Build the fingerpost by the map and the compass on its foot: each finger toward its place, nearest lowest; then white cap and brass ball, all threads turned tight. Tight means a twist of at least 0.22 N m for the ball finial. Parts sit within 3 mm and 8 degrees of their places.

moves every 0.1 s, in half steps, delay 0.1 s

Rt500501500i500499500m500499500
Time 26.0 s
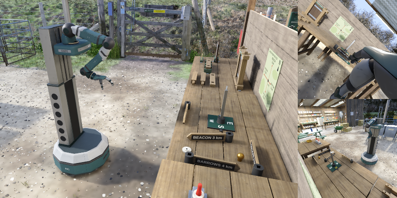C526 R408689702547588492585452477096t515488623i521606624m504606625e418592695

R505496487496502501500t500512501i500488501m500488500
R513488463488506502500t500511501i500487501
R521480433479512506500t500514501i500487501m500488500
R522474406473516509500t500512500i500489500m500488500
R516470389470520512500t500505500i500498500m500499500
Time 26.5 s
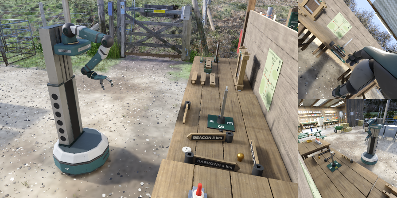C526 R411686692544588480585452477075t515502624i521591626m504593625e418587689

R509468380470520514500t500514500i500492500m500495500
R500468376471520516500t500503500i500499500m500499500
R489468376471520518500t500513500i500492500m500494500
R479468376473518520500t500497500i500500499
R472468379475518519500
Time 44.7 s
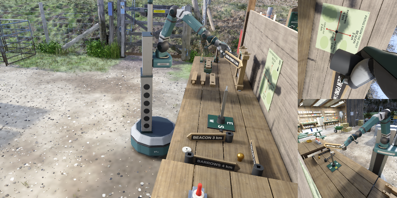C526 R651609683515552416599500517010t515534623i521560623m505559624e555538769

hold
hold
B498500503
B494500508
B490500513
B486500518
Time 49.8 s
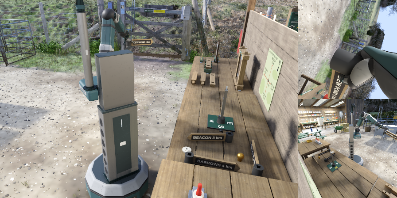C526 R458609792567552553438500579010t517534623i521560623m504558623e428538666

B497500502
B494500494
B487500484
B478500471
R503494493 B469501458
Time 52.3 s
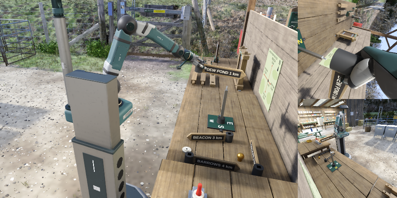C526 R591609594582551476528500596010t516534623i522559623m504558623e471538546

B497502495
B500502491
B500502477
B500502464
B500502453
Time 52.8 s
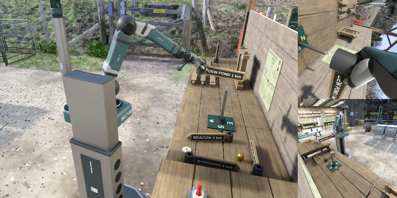C526 R593609587581551473532500595010t516534623i522559623m504558623e470538543

R498496500 B500502444
R498496500 B500502436
B501502430
R498496498 B501502425
R498496500 B500502420
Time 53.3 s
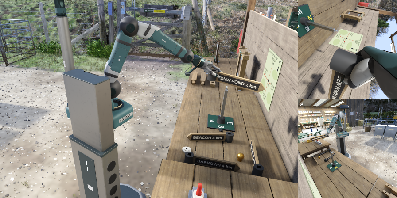C526 R603609553574551456551500586010t516534623i522559623m504558623e475538535

B500502418
B500502419
B501502421
B501502423
B501502429
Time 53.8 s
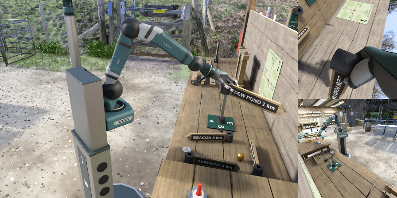C526 R606609503558551437574500568010t516534623i522559623m504558623e478538524

B501502435
B501502443
B501502453
R498496502 B500502464
B501502476
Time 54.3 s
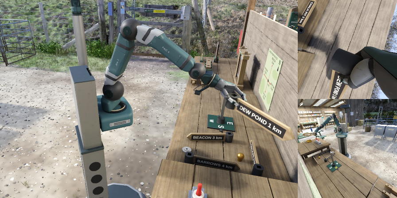C526 R599609466542551425587500550010t516534623i522559623m504558623e478538514

R497494505 B501502489
R499494506
R499496504
hold
hold
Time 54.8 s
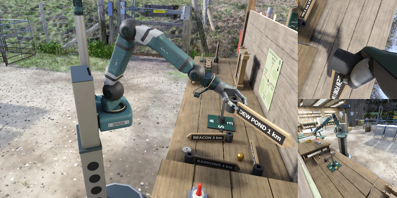C526 R596609459539551424589500546010t516534623i522559623m504558623e478538513

B500500500
R498500502
R496510501e498514500
R498526502e496530501
R501540504e498542500
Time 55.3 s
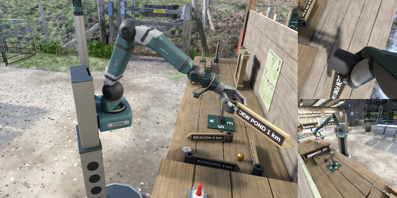C526 R596610459539551424589500546010t516534623i522559623m504558623e478539513

R498548502e502544500
R496548501e502544500
R498542500e500542500
R500536502e498540500
R498534502e498540500
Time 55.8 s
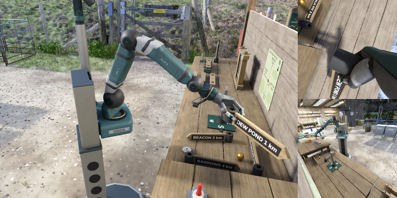C526 R596623459539551424589500546010t516534623i522559623m504558623e478550512

R498534502e496540503
R498534502e496542501
R498538502e498542500
R498536502e498542500
R498530502e495540503
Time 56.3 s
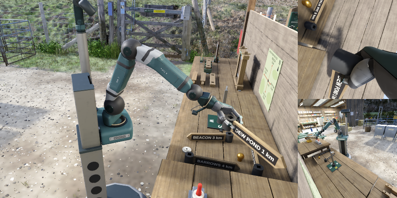C526 R596634459539551424589500546010t516534623i522559623m504558623e478561512

R498516502e493532504
hold
Ri499493498m500490495
hold
hold
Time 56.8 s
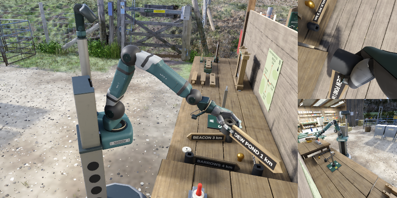C526 R596638459539551424589500546010t516534623i522559623m504558623e478567513

R498498502
B503500500
B514500500
B529500499
B542500494
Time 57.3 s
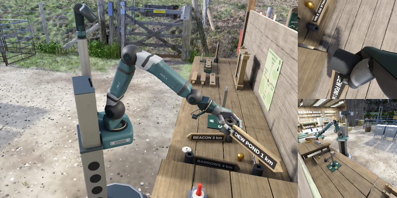C526 R598638461540551424588500547010t516534623i522560623m504558623e480567514

B543499492
B535499492
B518499494
hold
hold
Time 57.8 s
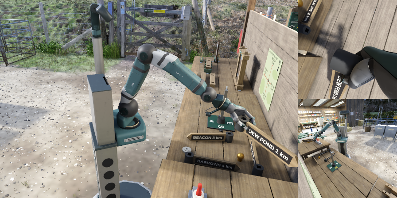C526 R615639467539551424589501546010t516534623i522560623m504558623e496567520

hold
hold
hold
hold
hold
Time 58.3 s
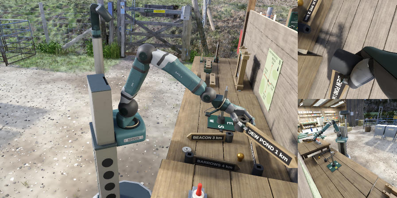C526 R614639466539551424589500546010t516534623i522560623m504558623e496567519

hold
hold
hold
R507494527500494500500 B500500500
R519494555500490500500
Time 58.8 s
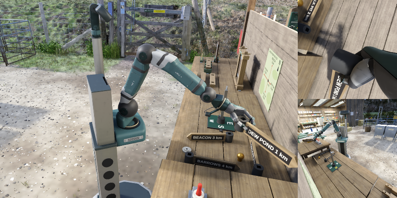C526 R614639466539551424589500546010t516534623i522560623m504558623e496567520

R528494578500486500500
R530494590500482498500
R528494598500480498500
R525494605500480498500
R524492607500480500500t498520492
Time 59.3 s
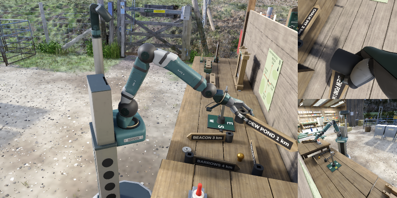C526 R622638488551550430581500559010t516534623i522560623m504558623e497567523

R522492608500480500500
R518492609500480498500
R514494611500480498500
R514494611500480498500
R514494609502480500500
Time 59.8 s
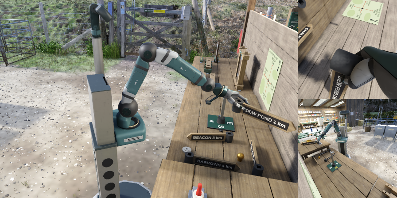C526 R628637515563549440569500572010t515534622i522560623m504558623e498567528

R514494609502480500500
R516494609500480498500
R518494609500480498500
R518496609500480500500
R518496609500482500500
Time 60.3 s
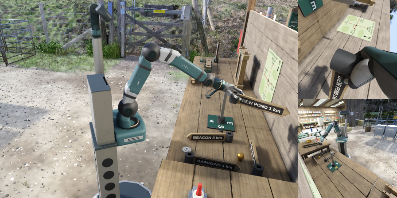C526 R634637542573548451556500583010t515534622i522560623m504558623e502569533

R520494608502482498500
R522496608502482498500
R522496608500482498500t500520493m501489495
R523496605500484500500
R523496605502484500500
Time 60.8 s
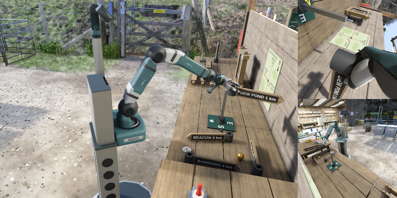C526 R640637570580546463542500591010t515534622i522560623m504558623e509573540

R524496607502484498500
R521498606502486498500
R519496606502486500500
R515496605500486500500
R510496602500486498500
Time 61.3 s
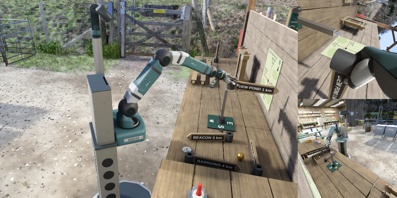C526 R648637597585546473531499595010t515534622i522560623m504558624e518580549

R507496596500488498500
R504496579502490500500
R502494559502492500500
R498494531
hold
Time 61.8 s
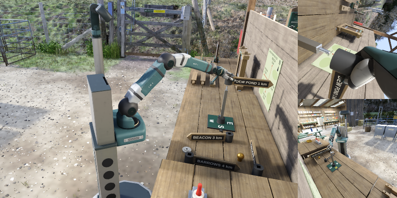C526 R650638617587545481522499598010t515534622i522560623m504558624e524588558

Rt501521492
hold
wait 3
R498492498
hold
hold
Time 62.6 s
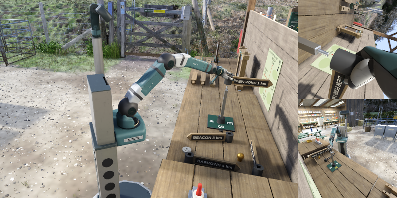C526 R650637617587545481522498598010t515534622i522560623m504558624e524589559

R496496499
hold
R496506499498500500500
R496522501496498501500
R496536501
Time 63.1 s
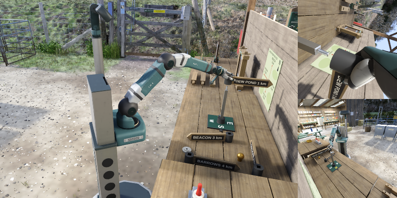C526 R650638617587545481522499598010t515534622i522560623m504558624e524589558

R496540501
R496536499
R496528501
R498520500
R498518500
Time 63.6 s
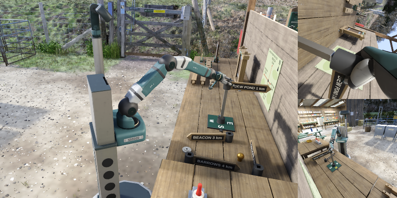C526 R650648617588545481521500598010t515534622i522560623m504558624e526591560

R498512498
hold
hold
hold
hold
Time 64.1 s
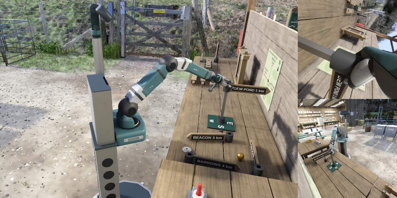C526 R650652617587545481521500598010t515534622i522560623m504557624e527592560

R496504499
R496516499
R496528499
R498536498
R496548499
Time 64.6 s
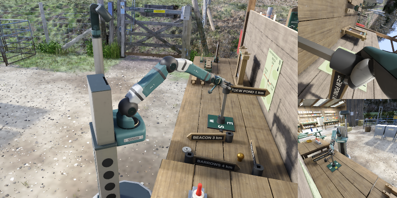C526 R650656617588545481521500598010t515534622i521560623m504557623e528593560

R496560499
R496574499
R496586499t501520493i499492498m501489494
R496594499
R496596499
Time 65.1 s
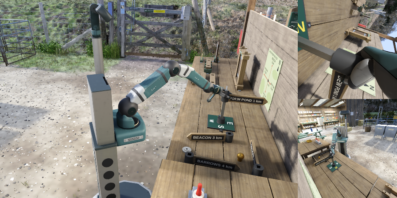C526 R650674617587545481521500598010t515534622i521560623m504558624e532600563

R494598499
R494598499
R494594499
R494586501
R494566499
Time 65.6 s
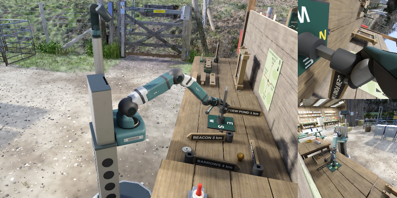C526 R650699617587545481521501598010t515534622i521560623m504558624e539614566

R494548499
R494530499
R494522499
hold
Rt503521492i499488497m500493498
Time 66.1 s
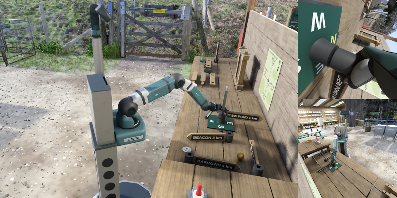C526 R650707617587544481521501598010t515535622i521561623m504558624e541621568

hold
hold
R496504499500500500500t501510496i500494498m500496498
R497498496t500499500i500499500m500499499
R498496498t499497500i500501500m500501499
R496496501t499494501i500501500m500502499
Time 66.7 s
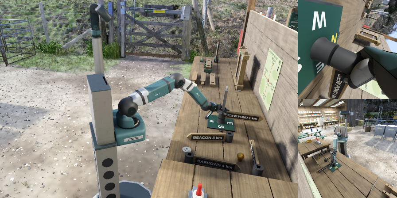C526 R651707616588544480521501598013t516536622i521567624m504561625e542621567

R492498502t499487501i499506500m500512499
R491494504t500477502i499518501m501521500
R489474508t500479502i498518501m501522500
R482452514502498502500t500485501i498513500m500514501
R457444521502496502500i498504500m500505500
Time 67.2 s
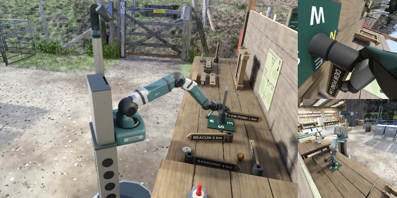C526 R652703614588543479522502597061t515513624i521593625m505584625e541619566

R431452540503492504500i500496500
R413462544503490504500i501491500
R404470542505490505500t500499500
R405476556517494513500
R411480577529498525500
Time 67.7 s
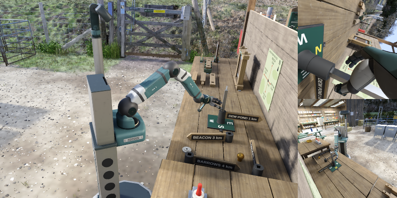C526 R632692623588546487515498599063t515508624i521587625m504586625e532603567

R418480590537502533500
R421478593540504537500
R420474591538506539500
R416474590536506540500
R413472587536506540500
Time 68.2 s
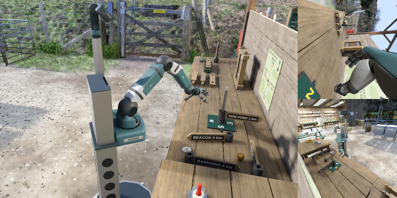C526 R611687646570572505523471593063t515508624i521586625m504586625e522596573

R409472586535506540500
R407470584533506540500
R406470580533508542500
R403468577531508543500
R402466573529508543500
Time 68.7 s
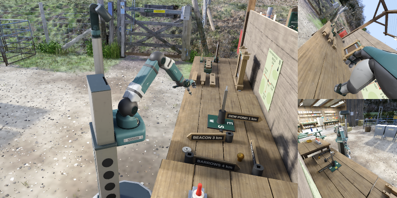C526 R586680669541588526543457579063t515508624i521586625m504586625e512591577

R400464571527508544500
R399464567527510545500
R396462564526510546500
R396460560524510546500
R395460558522510547500
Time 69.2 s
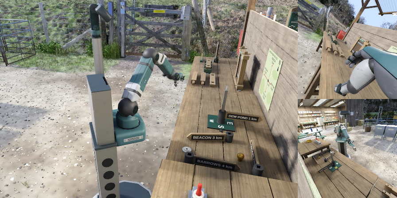C526 R559671687508589545566461564063t515508624i521586625m504586625e502587580

R395460554520510547500
R392458550518512549500
R391456546518512549500
R398460541515512546500
R409464535512510540500
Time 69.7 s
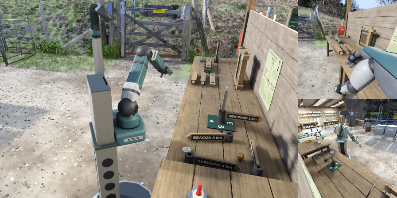C526 R531659701478576561584484551063t515508624i521586625m504586625e492583581

R429470524509508533500
R446480517505506525500
R469490508503504514500
hold
R498498500
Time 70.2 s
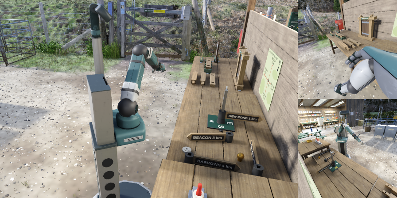C526 R517653706466566567589501545063t515508624i521586625m504586625e486581581

hold
hold
hold
R500502500
hold
hold
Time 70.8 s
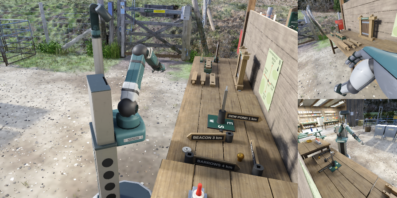C526 R517653706466566567589500546063t515508624i521586625m504586625e486581581

R502500500
hold
hold
B500500498
B500500494
B499500487
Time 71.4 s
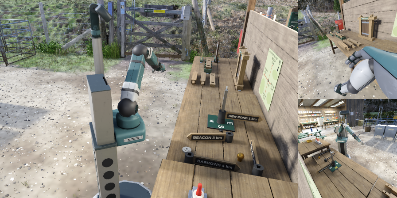C526 R517653706466566567589500545063t515508624i521586625m504586625e486582581

B498500479
B498500471
B497500464
R502500500 B497500458
R502500498 B496500452
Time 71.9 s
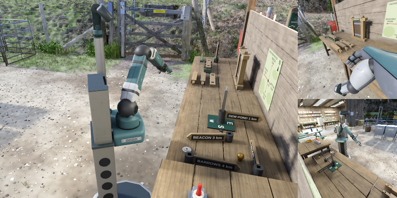C526 R534654699472566570593500536063t515508624i521586625m504586625e490582578

B496500446
B496500440
R502498500 B495500435
B495500430
B494500426
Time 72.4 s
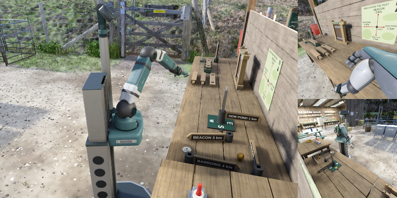C526 R567654678488566574599500516063t515508624i521586625m504586625e498582569

B494500422
B494500419
R500500498 B494501415
B494501414
B493501413
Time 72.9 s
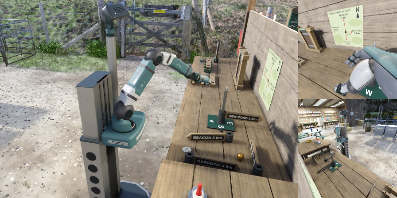C526 R603654638510566574599500487063t515508624i521586625m504586625e506582555

B493501413
B493501412
B494501412
B494501413
B494501415
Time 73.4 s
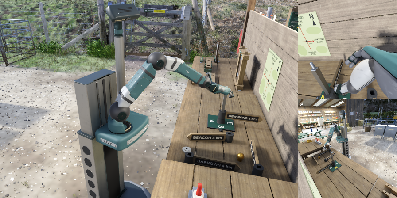C526 R628654586533566568590500456063t515508624i521586625m504586625e509582537

B494501417
B494501420
B494501424
B494501427
B495501433
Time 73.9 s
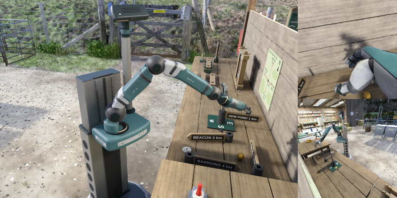C526 R635654532551566555573500432063t515508624i521586625m504586625e508582520

B496501438
R500500500 B496501443
B496501448
B497501454
R500498500 B498500462
